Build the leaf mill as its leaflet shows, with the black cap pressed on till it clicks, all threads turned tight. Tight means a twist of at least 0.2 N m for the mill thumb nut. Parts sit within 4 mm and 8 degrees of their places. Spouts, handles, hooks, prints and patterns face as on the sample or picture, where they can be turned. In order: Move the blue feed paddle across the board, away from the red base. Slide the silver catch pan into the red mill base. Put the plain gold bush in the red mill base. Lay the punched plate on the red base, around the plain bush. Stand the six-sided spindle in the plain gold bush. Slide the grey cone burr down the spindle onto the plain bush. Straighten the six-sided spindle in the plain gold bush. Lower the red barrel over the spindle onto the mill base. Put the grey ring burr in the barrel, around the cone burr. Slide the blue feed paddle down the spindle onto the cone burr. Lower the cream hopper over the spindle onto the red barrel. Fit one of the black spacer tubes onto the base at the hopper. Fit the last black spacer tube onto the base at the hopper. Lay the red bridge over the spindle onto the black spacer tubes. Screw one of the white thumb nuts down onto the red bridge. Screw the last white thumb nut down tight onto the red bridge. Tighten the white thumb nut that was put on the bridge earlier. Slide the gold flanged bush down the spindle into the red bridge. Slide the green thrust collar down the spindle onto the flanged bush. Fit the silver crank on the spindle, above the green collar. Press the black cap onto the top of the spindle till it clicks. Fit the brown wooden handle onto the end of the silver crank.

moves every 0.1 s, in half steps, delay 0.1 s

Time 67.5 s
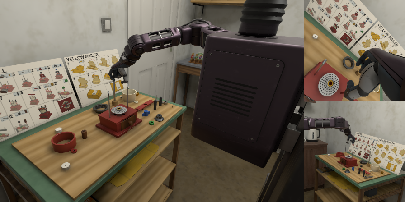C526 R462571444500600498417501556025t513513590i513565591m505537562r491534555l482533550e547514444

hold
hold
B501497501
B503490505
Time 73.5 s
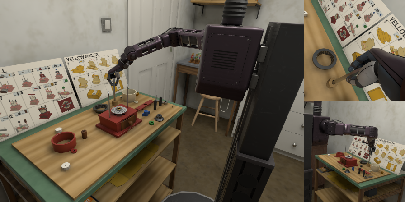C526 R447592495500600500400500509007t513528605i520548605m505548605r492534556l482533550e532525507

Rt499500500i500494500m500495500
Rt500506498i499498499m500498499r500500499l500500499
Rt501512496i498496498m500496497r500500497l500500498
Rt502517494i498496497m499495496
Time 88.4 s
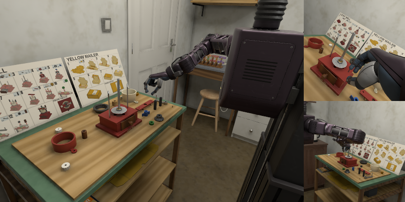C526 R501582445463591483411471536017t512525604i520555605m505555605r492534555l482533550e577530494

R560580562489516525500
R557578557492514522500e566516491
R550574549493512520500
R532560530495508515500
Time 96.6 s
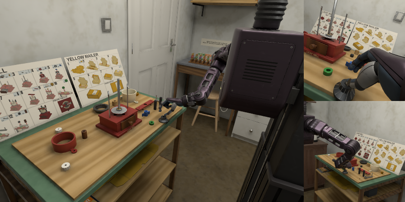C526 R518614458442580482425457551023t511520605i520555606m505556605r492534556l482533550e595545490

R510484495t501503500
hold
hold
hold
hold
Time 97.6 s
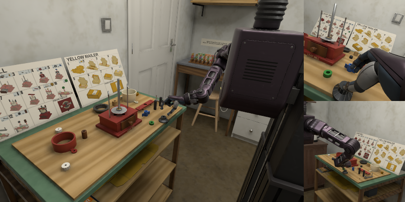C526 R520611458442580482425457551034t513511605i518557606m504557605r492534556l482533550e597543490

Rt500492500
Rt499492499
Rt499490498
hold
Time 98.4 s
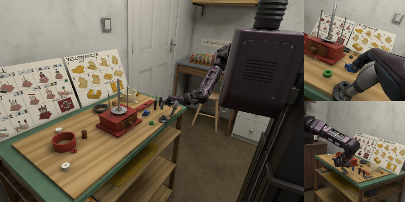C526 R520611458442580482425457551044t513500605i519556606m505556605r492534556l482533550e597543490

Rt500509500
Rt499511500
Rt499512500
Rt500512500
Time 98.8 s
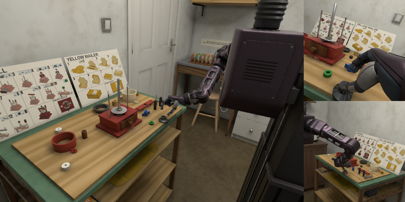C526 R520611458442580482425457551030t513513605i520555606m505556605r492534556l482533550e597543490

R496500499t501509498i500496498m500496498r500500499l500500499
R485506503t500505500i500500499m500499500e485502503
R475514505t500502500i500501500m500501500
R479520503m500502501l501500500
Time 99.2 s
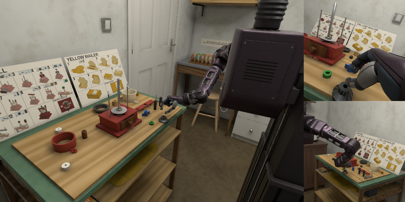C526 R518612458442580482425457550019t513523604i520554604m505554605r492534555l482533550e596543490

R489522501r500500501
R497522500
R498520499
hold
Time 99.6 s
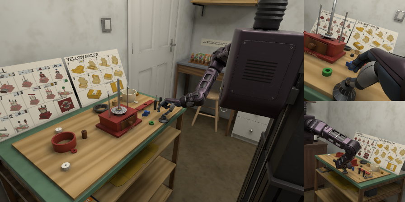C526 R516616459442580482425457551020t513523605i520556605m505556605r492534556l483533550e593546490

hold
Rt499498500
Rt499497500
Rt498497500
R503502497t498496501
R507502495
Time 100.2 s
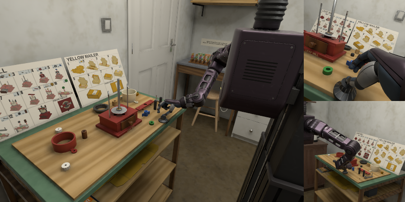C526 R516617459442580482425457551018t514525604i520556605m505556605r492534556l483533550e592547490

R508502494t498495501
hold
R504492495t498494501
R505476497
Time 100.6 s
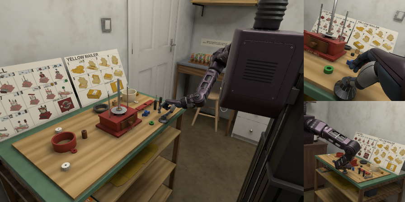C526 R517617458442580482425457551018t513525604i520556605m505556605r492534556l483533550e593547490

R508468497t498495501
R512470495t500501500
R512480495t501503500
hold
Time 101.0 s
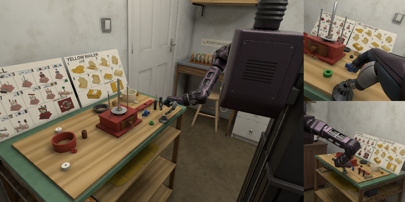C526 R519612458442580482425457551022t511521605i520556605m505556605r492534556l483533550e596544490

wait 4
R500500497
hold
R501500498
hold
hold
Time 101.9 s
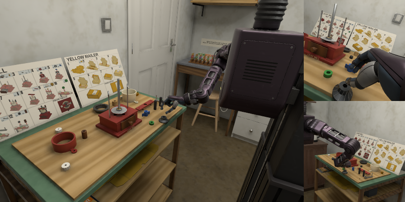C526 R520611458442580482425457550020t512523605i520556605m505556605r492534556l483533550e597543490

hold
Rt500492500i498502500m498501500
Rt501484500
Rt502483501
hold
Rt501492500
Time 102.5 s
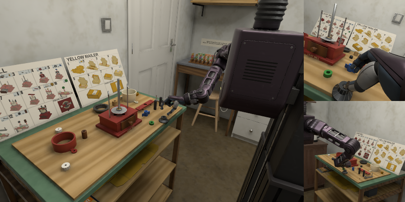C526 R520611458442580482425457551034t513510605i518557605m504557605r492534556l483533550e597543490

Rt500492500
Rt499492499
Rt499492499
Rt499494498
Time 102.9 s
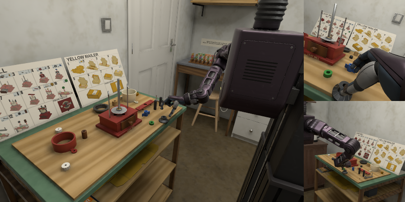C526 R520611458442580482425457551046t514499606i518557605m504557605r492534556l483533550e597543490

hold
hold
R497504497500508500500
R495510496500518500500t500499500
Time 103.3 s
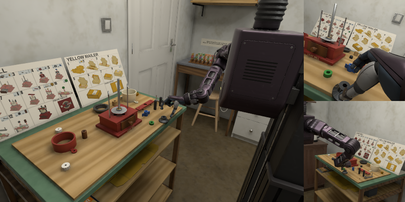C526 R520611458442580482425457551051t513493604i518557605m504557605r492534556l483533550e597543490

R493514496500528500500
R491518498500534500500
R494520498500534500500
R494522498500530500500e483546483
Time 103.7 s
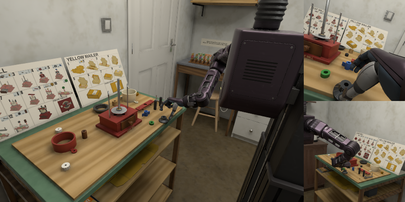C526 R519614458440579492435457562052t513492604i518557605m503557605r492534556l483533550e592549489

R497524497500520500500e497540482
R498530499e506532484
R498530499e506524487
R498528499e503520490
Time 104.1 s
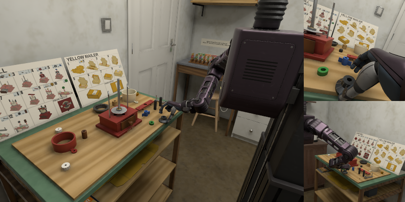C526 R518619458439579501445457571052t513492604i518557605m503557605r492534556l483533550e590557486

R500516497e502512494
R500506497
hold
hold
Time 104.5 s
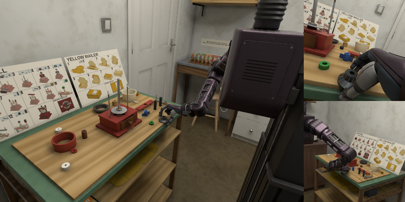C526 R518623458439579500444457571052t513492604i518557605m503557605r492534556l483533550e591560484

Rt499508501i501496501m499496501
Rt498512501i501492498m500493497
Rt499512501m500493497
Rt499514501i499493498m501493497
Rt500520501i499493498m501493497
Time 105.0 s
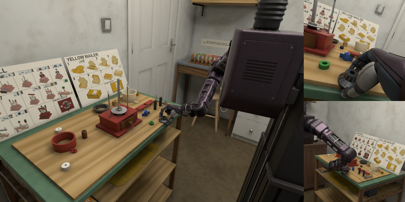C526 R518623458439579500444457571042t511498604i519552604m503553604r492534556l483533550e591560484

Rt499520500i499493497
Rt499519500
Ri499492497m500492496
Rt501517500m500491496
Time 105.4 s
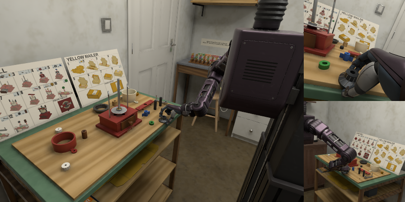C526 R518623458439579500444457571041t510500605i519553604m504554605r492534556l483533550e591560484

hold
hold
R500480500
R500458500e525484505
R500430500500502500500e539476507
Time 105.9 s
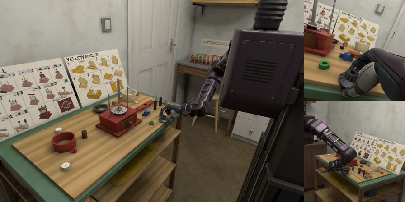C526 R518622458439580500444457571041t510500604i518553604m503554605r492534556l483533550e591559485

R500412497e544470507
R500406497
R500414497
R498434499
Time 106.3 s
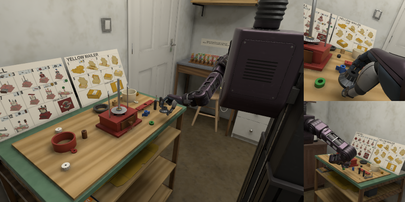C526 R518606458440580501445458572040t510501604i518553604m503553604r492534556l483533550e598554486

R498456499
R498476499
hold
hold
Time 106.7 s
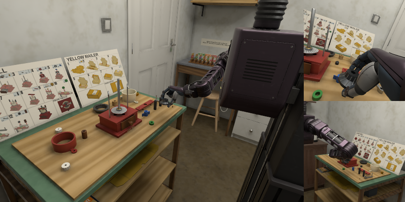C526 R518596458440580501445457572039t510501604i518553604m503553604r492534556l483533550e600549488

hold
R500496497
R500486497e502484501
R500470497e502468501
R500454497e502452501
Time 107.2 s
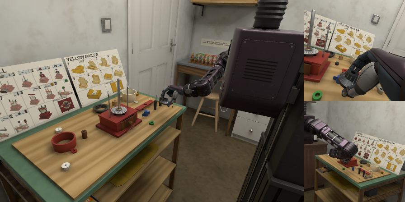C526 R518595458439580501445457572039t510501604i518553604m503553604r492534556l483533550e600548488

R500446497e503446503
R501440498e503444503
R501448498e503450503
R500454497e503456500
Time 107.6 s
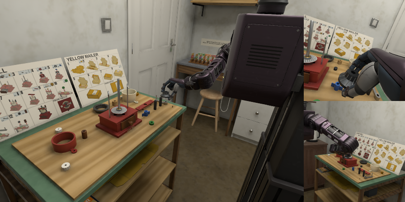C526 R518585458439579501445457572039t510501604i518553604m503553604r492534556l483533550e600539488

R498458499e503456500
R498454499e502452501
R500456497e502454501
R500456497e502454501
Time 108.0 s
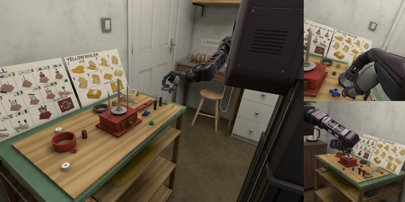C526 R518576458439579501445457572039t510501604i518553604m503553604r492534556l483533550e600530488

R500458497e503456500
R498460499e501456498
R500470497e501462498
R500484497
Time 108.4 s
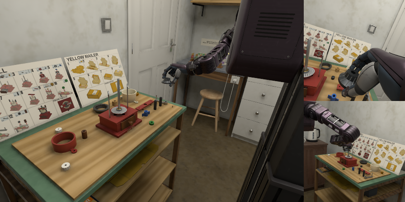C526 R518568458439580501445457572039t510501604i518553604m503553604r492534556l483533550e600521488

hold
hold
hold
hold
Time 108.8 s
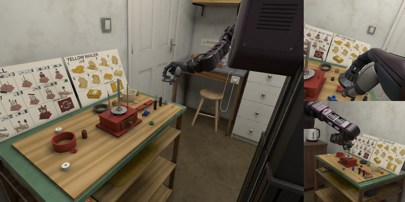C526 R518566458439580501445457572039t510501604i518553604m503553604r492534556l483533550e600519488

B501500501
B509498511
B522494528
B536491545
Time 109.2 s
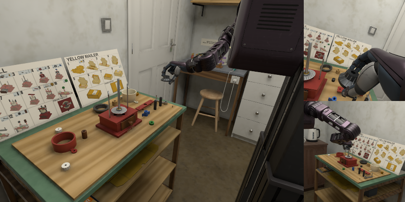C526 R516565457439579500444457570039t510501604i518553604m503553604r492534556l483533550e598519489

B545490554
B546490556
B539491548
B526494532
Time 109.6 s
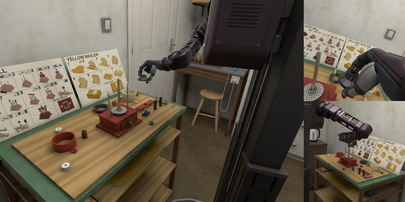C526 R485567458440580490433458561039t510501604i518553604m503553604r492534556l483533550e566519500

B510498513
hold
hold
hold
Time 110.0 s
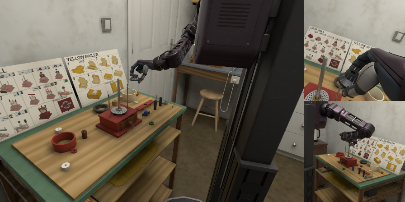C526 R480566456440579488431457558039t510501604i518553604m503553604r492534556l483533550e553519503

hold
hold
hold
hold
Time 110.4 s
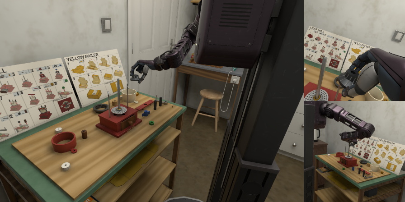C526 R480566456441580488431457558039t510501604i518553604m503553604r492534556l483533550e554519503

hold
R501502498
R498514499e502512501
R498530499e502530501
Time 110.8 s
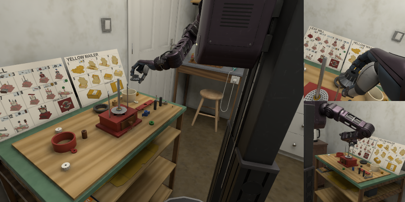C526 R480567456440579488431457558039t510501604i518553604m503553604r492534556l483533550e554519503

R500544497e502544501
R501552498e501548498
R500554497e501548498
R500548497e500544500
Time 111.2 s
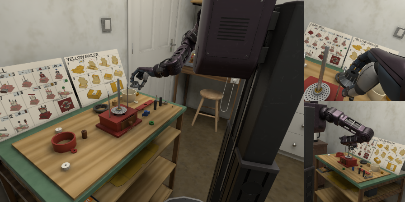C526 R480576456441579488431457558039t510501604i518553604m503553604r492534556l483533550e554527503

R500544497e502542501
R501542498e502542501
R501542498e502542501
R501542498e502542501
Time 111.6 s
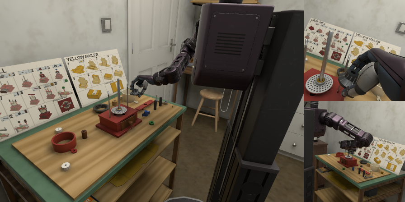C526 R480585456441579488431457558039t510501604i518553604m503553604r492534556l483533550e553536502

R500542497e502542501
R500540497e502542501
R500534497e503538503
R500522500e503526503
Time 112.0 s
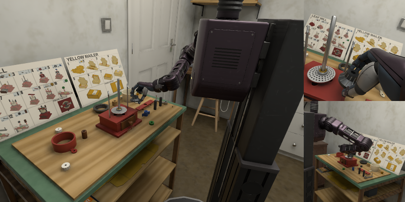C526 R480594456441579488431457558039t510501604i518553604m503553604r492534556l483533550e553545502

hold
hold
hold
hold
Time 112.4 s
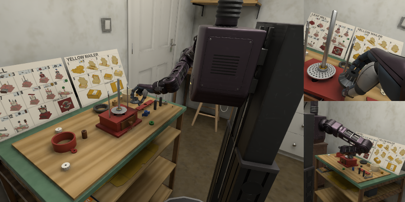C526 R480596456441579488431457558039t510501604i518553604m503553604r492534556l483533550e554549503

hold
R506488502500492500500
R512476508500482500500
R518462516500472500500
R523454517500464500500
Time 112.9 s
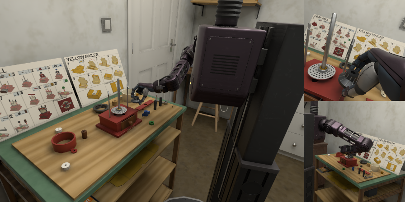C526 R481594457441579485428457554039t510501604i518553604m503553604r492534556l483533550e556545504

R524448518500460500500
R523446517500460500500
R518442516500458500500
R515444513500460500500
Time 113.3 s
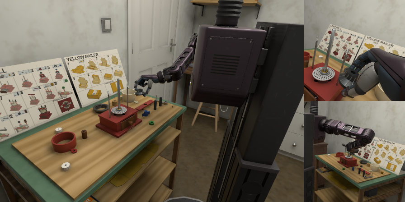C526 R486585460447579470416457534039t510501604i518553604m503553604r492534556l483533550e567525506

R512454508500466500500
R506464502500476500500
R502470501500480500500
R502470501500480500500e540514487
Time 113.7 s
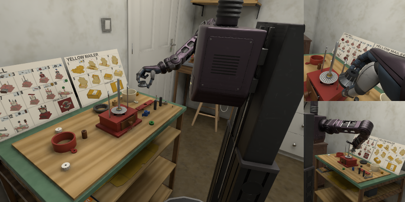C526 R488575462455579459411457514039t510501604i518553604m503553604r492534556l483533550e575512504

R502476504501484498500e551538486
R500480503501490498500e550556488
R497482495500490500500
R494484492499490502500
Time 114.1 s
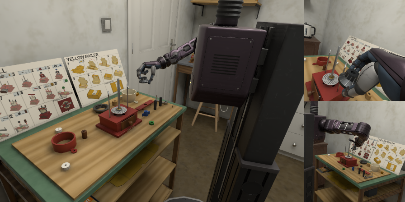C526 R489571463461580455409458504039t510501604i518553604m503553604r492534556l483533550e584517501

R494482492499490502500e519548490
R497482495500490500500
R497480495502490501500
R498482496502490501500
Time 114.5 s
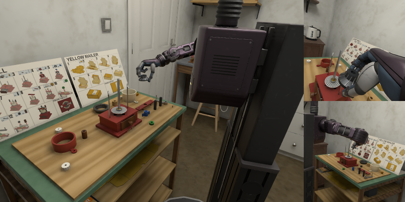C526 R489568462464580451410457498039t510501604i518553604m503553604r492534556l483533550e588527499

R495476496500484500500
R490462494500474500500
R482448487500464500500
R476444482500460500500
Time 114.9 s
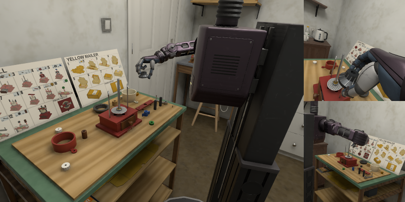C526 R489563462469580448411457487039t510501604i518553604m503553604r492534556l483533550e586530500

R471446478500458500500
R465450473500458500500
R461458469500458500500
R456466465500460500500
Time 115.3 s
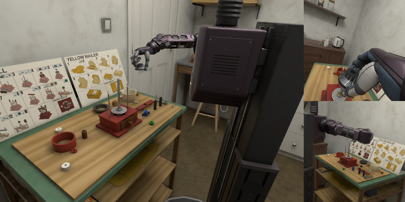C526 R484553458485580441418457462039t510501604i518553604m503553604r492534556l483533550e573527505

R453474462500460500500
R452482461500460500500
R450488460500460500500
R449496458499460502500
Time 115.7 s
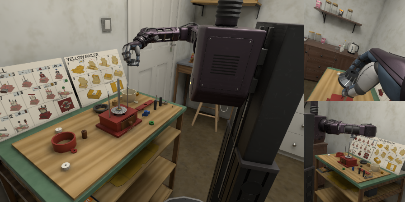C526 R475547451503580440432457441039t510501604i518553604m503553604r492534556l483533550e552519507

R449502458499460502500
R450510460502460501500
R452514461502460501500
R456518465502462501500
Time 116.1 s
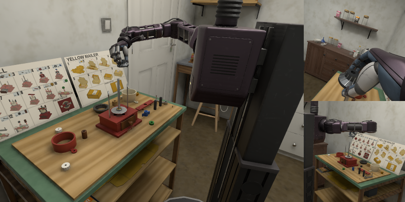C526 R465548443519579442451457424039t510501604i518553604m503553604r492534556l483533550e529515503

R462518470500466500500e413498454
R473516477500476500500
R485510484500484500500
R497504492
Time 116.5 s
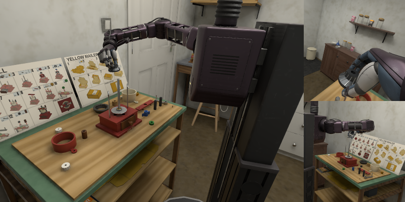C526 R458551438532579448470457415039t510501604i518553604m503553604r492534556l483533550e511515494

hold
hold
hold
hold
